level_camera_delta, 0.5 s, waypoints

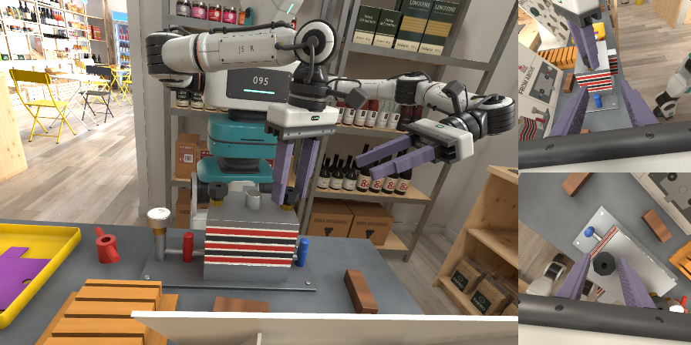R 87 225 442, 0 100 0, -80 0 -61, 48. L 250 171 496, -86 50 -8, -9 0 100, 56. Base. Camera 1265, 5 39 92, 99 -12 0

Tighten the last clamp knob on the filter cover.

R500500500500546500452 B500500500
